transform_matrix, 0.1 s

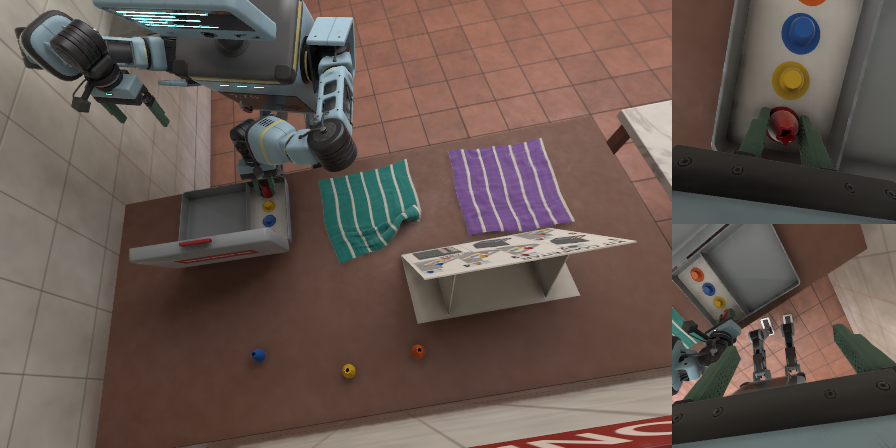R 402 -158 1178, 0 0 -100, 0 -100 0, 110. L 380 58 836, 33 10 -94, 30 -96 0, 33. Base. Camera 906 502 1816, -40 -18 -90, -19 98 -11
right matrix: 1.000 0.000 0.000 0.402 0.000 -1.000 0.001 -0.158 0.000 -0.001 -1.000 1.178; gripper: 0.110
left matrix: 0.897 0.296 0.327 0.380 0.279 -0.955 0.099 0.058 0.342 0.003 -0.940 0.836; gripper: 0.033
base: 0.000 0.000 0.000

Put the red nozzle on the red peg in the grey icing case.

left matrix: 0.898 0.296 0.326 0.380 0.279 -0.955 0.098 0.058 0.341 0.003 -0.940 0.836; gripper: 0.023
